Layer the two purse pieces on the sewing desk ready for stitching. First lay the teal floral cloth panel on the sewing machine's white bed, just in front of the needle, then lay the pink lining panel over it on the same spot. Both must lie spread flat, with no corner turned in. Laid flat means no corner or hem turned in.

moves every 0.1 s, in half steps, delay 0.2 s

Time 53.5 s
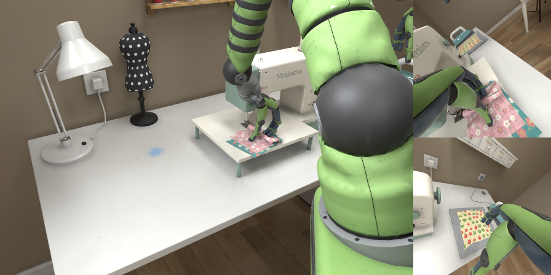C531 R644572491500600500526500597118t515472641i523610644m506610644e654475380 L537629466493600505414497450043t514491646i523431643m506434644e530485418

Lt501505500i500491501m500488500
L499504497501500498500t501500500i500496501m500494500
Lt501506499i501490501m500492499
Lt501503499m500498499
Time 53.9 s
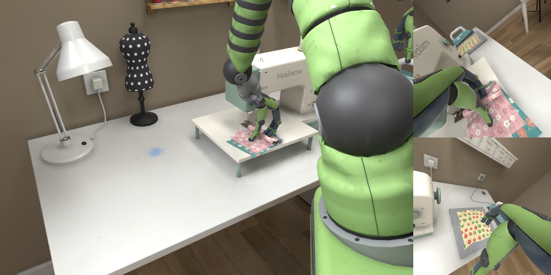C531 R644572491500600500526500597118t515472641i523610644m506610644e654475380 L537629466493600505414497450047t514492646i523430643m506430644e530485418

L501504496503500499500t501510499i501485501m500493500
Lt501514497i500481500m500490500
Lt500515497i500481500
Lt500509498i500485500m500495500
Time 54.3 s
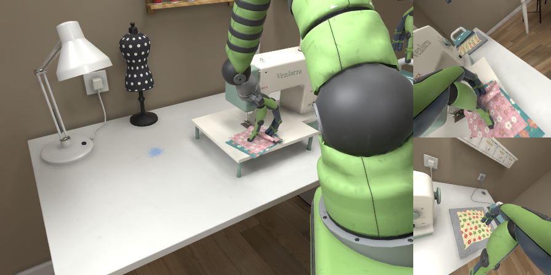C531 R644572491500600500526500597118t515472641i523610644m506610644e654475380 L537629466494600505414498450059t515496645i523423643m506422643e530486418

L501504498t499500500
Lt500496501i501496501
Lt500495501i501499501
Li501501501
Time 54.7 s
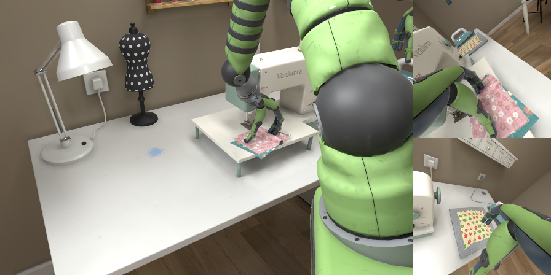C531 R644572491500600500526500597118t515472641i523610644m506610644e654475380 L537629466495600506414499450085t515510643i523406643m506413643e529486418

Li500499501
Lt500494502i500506501m500503500
Lt500488503i499510501m500505500
Lt500486503i499512500m500506499
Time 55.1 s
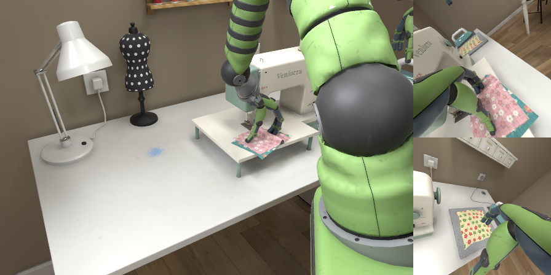C531 R644572491500600500526500597118t515472641i523610644m506610644e654475380 L537629466495600506414499450080t515505644i523406643m506414644e529486418

Lt500490502
Lt500498500i501503500m500503500
Lt501502499i501498500
Li501498500
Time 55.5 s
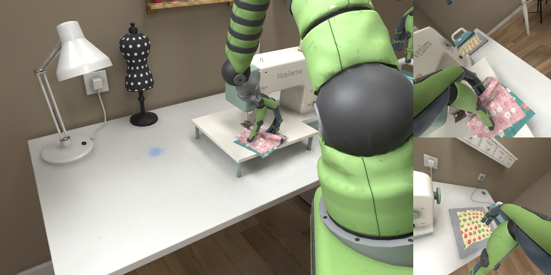C531 R644572491500600500526500597118t515472641i523610644m506610644e654475380 L537629466495600506414498450063t514496646i522417643m506419643e529486418

Lt500501500i501499501m500501501
Lm500501500
hold
L499506496501500498500t500503499i500497500m500497500
Lt500507498i500494500m500491500
Lt500509498i500493500m500489500
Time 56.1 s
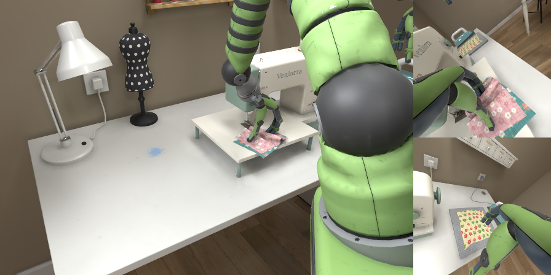C531 R644572491500600500526500597118t515472641i523610644m506610644e654475380 L537629466495600506414499450064t515498645i523417644m506422643e529486418

L499504496t501504499i501498501m500496500
L497504495501502498500t501508498i501494501m500495500
L496504492
L494504492t500511498i501489500m500493500
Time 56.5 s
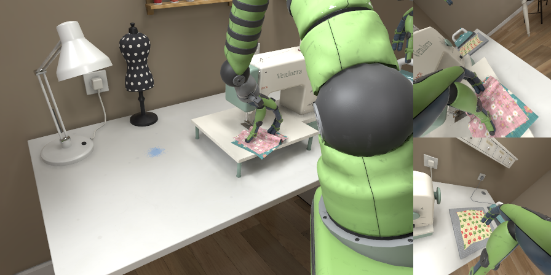C531 R644572491500600500526500597118t515472641i523610644m506610644e654475380 L537629466496600507414500450077t515505644i523414643m506412644e528486418

L494504492t500504499i501493500m500498500
L492504491t500504502i501489500m500494500
L492502491t500502503m500496500
L492502491500500500500t500501501i500490500m500494500
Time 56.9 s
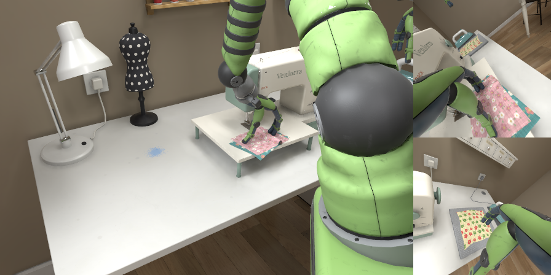C531 R644572491500600500526500597118t515472641i523610644m506610644e654475380 L536629465497600507413501450092t515513642i523406643m506407644e527486418

L492504493t500507496i500497500m500496500
Lt500508494i499502500
Lt500509493
Lt501502496i499505500
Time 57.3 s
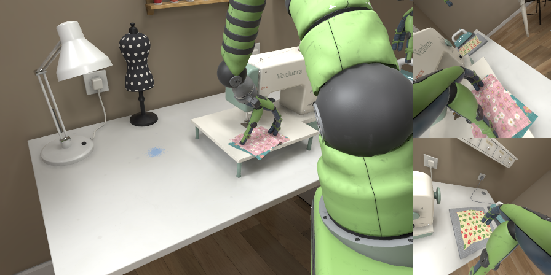C531 R644572491500600500526500597118t515472641i523610644m506610644e654475380 L535629464496600507413500450103t514517644i524396644m506402644e527486418

Lt501497502
Lt501493504i500504501
Li500504501
Lt500498502
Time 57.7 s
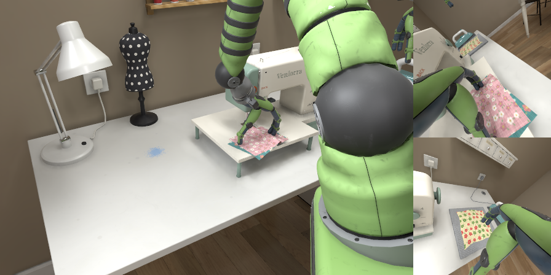C531 R644572491500600500526500597118t515472641i523610644m506610644e654475380 L535629464497600507413501450107t515522639i523399643m506400644e526486418

L499502496
hold
hold
L501498498i501502500
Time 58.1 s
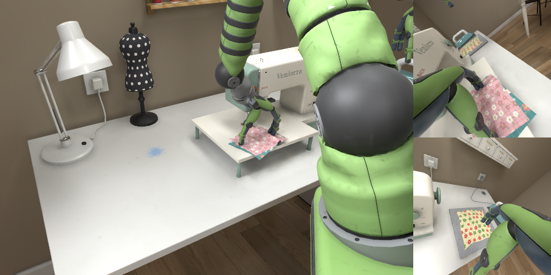C531 R644572491500600500526500597118t515472641i523610644m506610644e654475380 L534629464497600507413501450102t515518643i523401644m506400644e526486418

L501494498
L501490498t500498500i501504500m500503500
L504486499502494501500t500496502i500508500m500508500
L508482501501488503500t500489501i499512500m500512500
L512484502501484503500t500490500i499505500m500512500
L513488504499482502500t500490500i500505500m500505500
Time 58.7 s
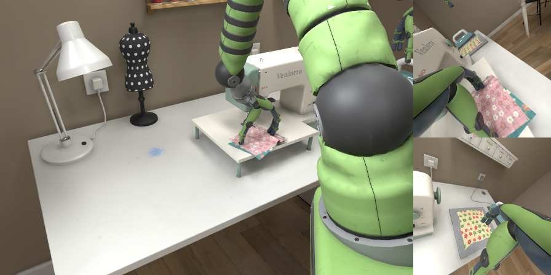C531 R644572491500600500526500597118t515472641i523610644m506610644e654475380 L534628464497600507414501450097t515516643i524405644m506403644e526486417

L515492505499482502500i500503500m500504500
L515496505499482502500t500497502i500503500m500501500
L515496505501482503500i500506500m500504500
L513496504501482503500t500503498i500501500m500501500
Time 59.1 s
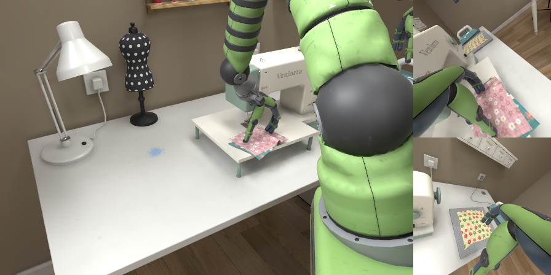C531 R644572491500600500526500597118t515472641i523610644m506610644e654475380 L536627465495600507418500442079t515508646i523414644m506414644e527483415

L510500501t500499497
L506504500t500501498i500502500m500501500
L503508499t500503498i500499500m500499500
L503512499500498500500t500501499
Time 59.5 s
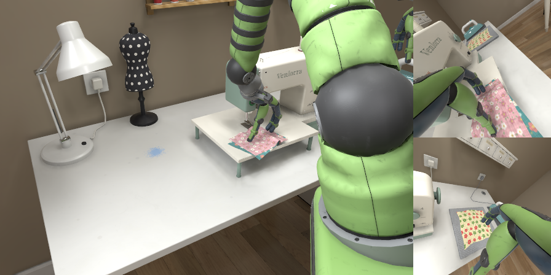C531 R644572491500600500526500597118t515472641i523610644m506610644e654475380 L538627466494600506424499435076t515507645i523417644m506416644e529482415

L501512498t500501499m500499500
L501512496t500498500
L501508498t500497500
L501506498
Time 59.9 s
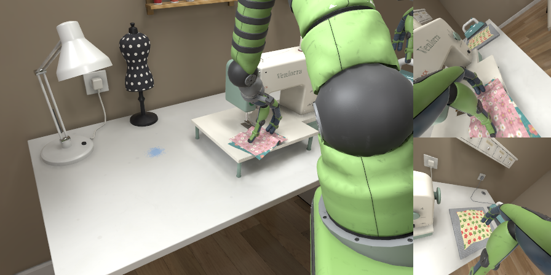C531 R644572491500600500526500597118t515472641i523610644m506610644e654475380 L538628466494600506425499434077t515507644i523416644m506416644e529484416

Lt500500499i500501500
Lt500495502i500505500m500503500
hold
Lt500497501
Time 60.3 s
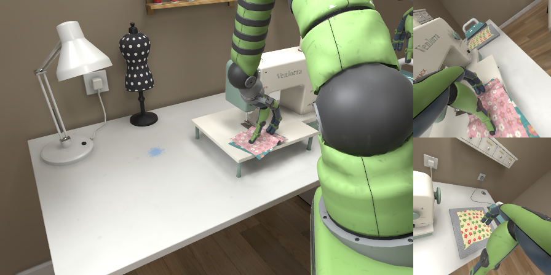C531 R644572491500600500526500597118t515472641i523610644m506610644e654475380 L538629466494600507425500434073t515504644i523417643m506416644e529484417

Li500501501
Lt500499500m500501500
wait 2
Lm500501500
hold
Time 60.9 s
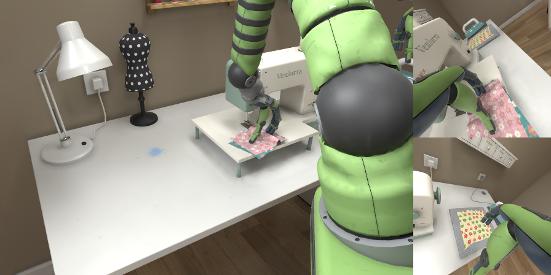C531 R644572491500600500526500597118t515472641i523610644m506610644e654475380 L538629466494600507425500434069t515504644i523421644m506419644e529484417

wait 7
L497506495499502502500
L496506494499506502500i500497500m500498500
L493506496499508502500t500502499i500493500m500494500
L491506495500510500500i501492500m500493500
L489506494500512500500t500503499i501492500m500494500
L489504494500514500500t500505499i501491501m500495500
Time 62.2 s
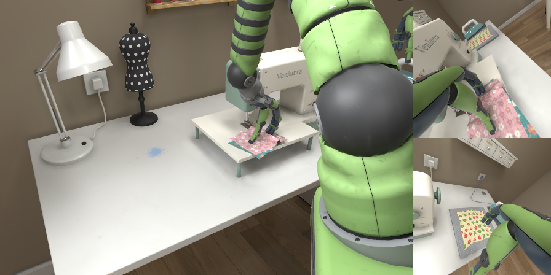C531 R644572491500600500526500597118t515472641i523610644m506610644e654475380 L538629466494600507424500435070t515504644i522419643m506418644e529485417

L489506496500516500500t500506499i500491501
L489504496502516501500t500507499i500490501m500496500
L489506496502516501500t500506499i500491500m500496500
L489506496500514500500t500508500i501491500m500495500
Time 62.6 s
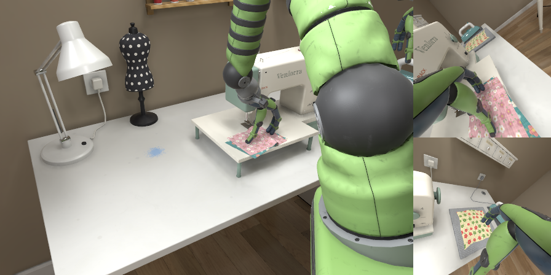C531 R644572491500600500526500597118t515472641i523610644m506610644e654475380 L537629466495600508420501441082t515508643i523411643m506410644e528485417

L489504496499514502500t500507502i501491500m500495500
L489504496500514500500t500509496i501492500
L489506496500514500500t501508494i500494500m500496500
L491506497501512498500t501504494
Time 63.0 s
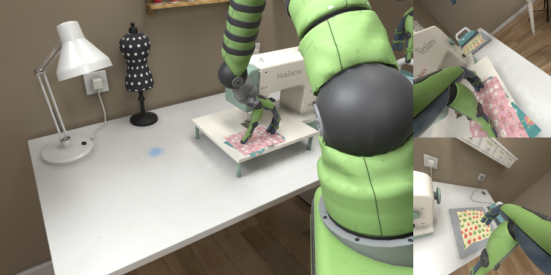C531 R644572491500600500526500597118t515472641i523610644m506610644e654475380 L535629466496600509415501447098t515516644i523401644m506405644e527486418

Lt501498497i500499500
L497504497t500496499i500502500
Lt500494503i501504500
L499502496499502502500t500495503i501505500
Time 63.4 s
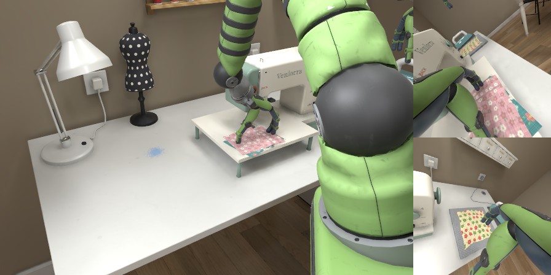C531 R644572491500600500526500597118t515472641i523610644m506610644e654475380 L534630466497600509412502453108t515522639i523395644m506401644e526487418

Lt500497503i501506500
Li500505500
L501504498i500504501
Lt499499501
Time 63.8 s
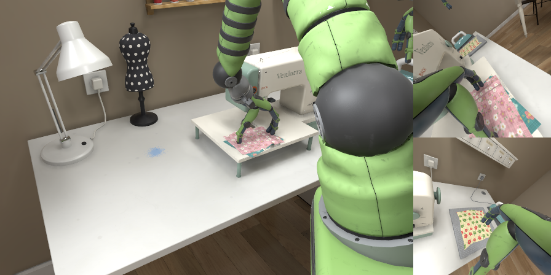C531 R644572491500600500526500597118t515472641i523610644m506610644e654475380 L533629466497600509411502454102t516517642i524399643m506401644e526487418

Li499503501
Lt499498501
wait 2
L499506497499500502500i500503500m500501500
Lt500494501i500505500m500502500
Lt500491502i500507501m500503500
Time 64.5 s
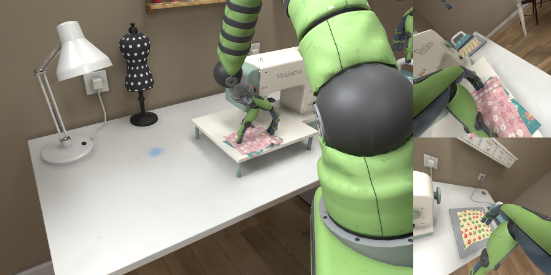C531 R644572491500600500526500597118t515472641i523610644m506610644e654475380 L533629466497600509411501454101t515518643i523402644m506401644e526487418

L499506497499502502500t500493502i500504501
L497506497499504502500t501499500i500500501m500499500
L495506496500506500500t501505499i500494500m500495500
L492506497500508500500t500504499i500496500m500496500
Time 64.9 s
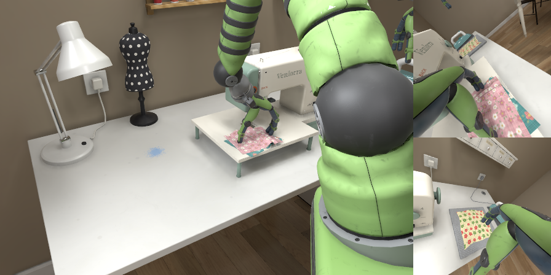C531 R644572491500600500526500597118t515472641i523610644m506610644e654475380 L533629466496600509411501454095t514514644i523404644m506404644e526487418

L492506497502508501500t500508499i501491500m500494500
L492506497501508503500t500503500i501497500m500501500
L492506497499508502500t501505499i501492500m500496500
L492506497500508500500t501504499m500497500
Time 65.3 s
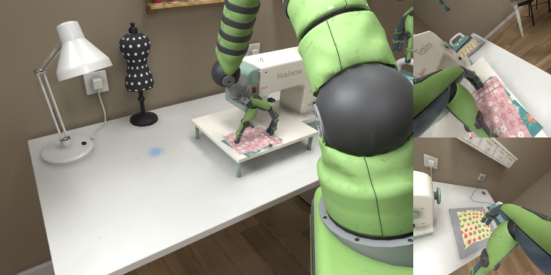C531 R644572491500600500526500597118t515472641i523610644m506610644e654475380 L532629466497600509410501457108t514521643i523398644m506398644e526487419

Li501495500
hold
L497506497499502502500
hold
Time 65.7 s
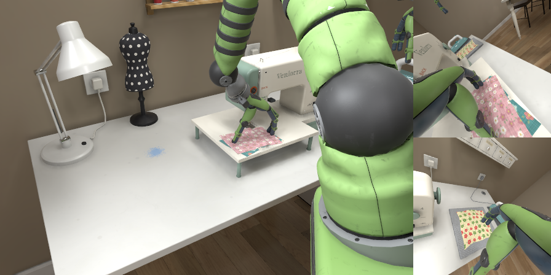C531 R644572491500600500526500597118t515472641i523610644m506610644e654475380 L532629466498600510408502460114t515524642i523394644m506395644e526488419

hold
Lt500501499i500498499
L501498498500500500500i500499499
L501488498
L499476497t499500500
L492458491500498500500t500499501i500501501
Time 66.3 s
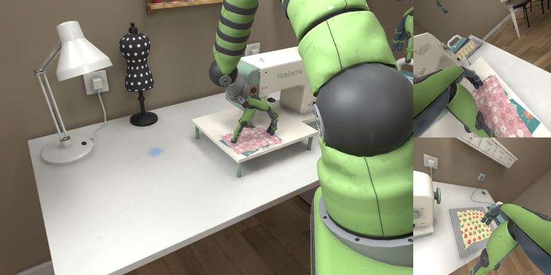C531 R644572491500600500526500597118t515472641i523610644m506610644e654475380 L531629466497600509408501461115t516524642i523393643m506395644e526488419

L484446484499492502500i500502501
L471434473499484502500t500499501
L457426464497476501500
L443418456498470499500i500501500
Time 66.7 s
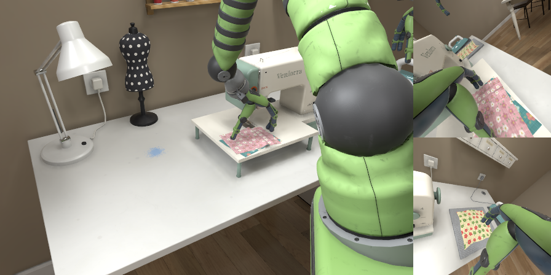C531 R644572491500600500526500597118t515472641i523610644m506610644e654475380 L530625465497600509408501460115t515524642i523393644m506395644e525485416

L438414452496468499500t500502499i500498500m500497500
L438416452496468499500t500504498i500496500m500495500e481436418
L446424454496470499500
L456436462498476499500
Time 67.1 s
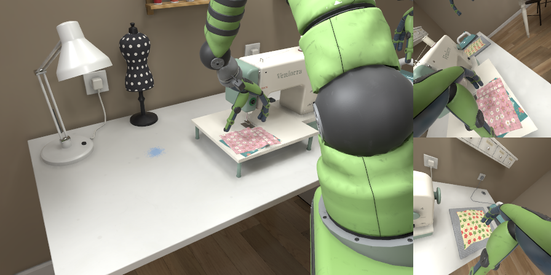C531 R644572491500600500526500597118t515472641i523610644m506610644e654475380 L523613460496600508415501448114t515524642i523394644m506394644e521474405

L466452470497480501500i500499500
L477468480
hold
hold
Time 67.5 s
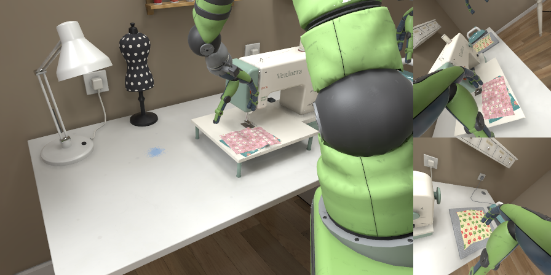C531 R644572491500600500526500597118t515472641i523610644m506610644e654475380 L515603454495600506423500436118t515527641i523390644m506390644e519467394

hold
hold
hold
hold
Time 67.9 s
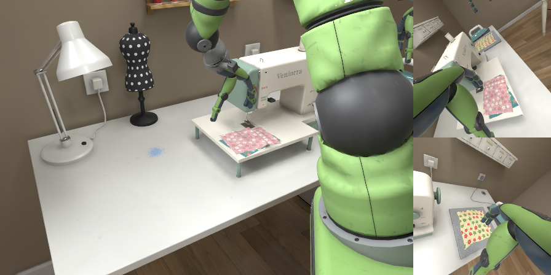C531 R644572491500600500526500597118t515472641i523610644m506610644e654475380 L513601453495600505425499434118t515527641i523390644m506390644e518465391

hold
hold
hold
hold
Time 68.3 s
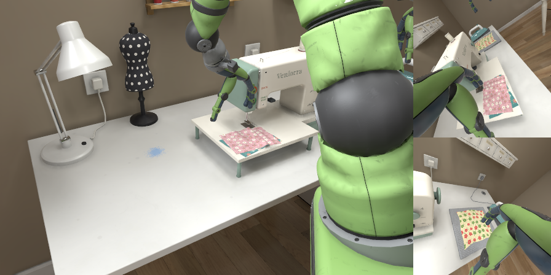C531 R644572491500600500526500597118t515472641i523610644m506610644e654475380 L513601453495600505425499434118t515527641i523390644m506390644e518465391

hold
hold
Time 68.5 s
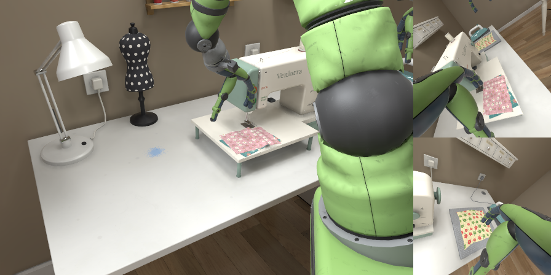C531 R644572491500600500526500597118t515472641i523610644m506610644e654475380 L513601453495600505425499434118t515527641i523390644m506390644e518465391

hold
hold
hold
hold
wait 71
done
